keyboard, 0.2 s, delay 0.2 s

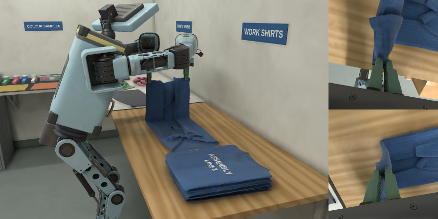R 123 330 1628, 1 100 1, 30 1 -95, 8. L -86 332 1562, -1 100 -1, 29 0 -96, 5. Base. Camera 588, 0 30 95, 100 1 0

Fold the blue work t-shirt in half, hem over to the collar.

R> d6 r18 s21 x1 L> d6 r19 s21 z2
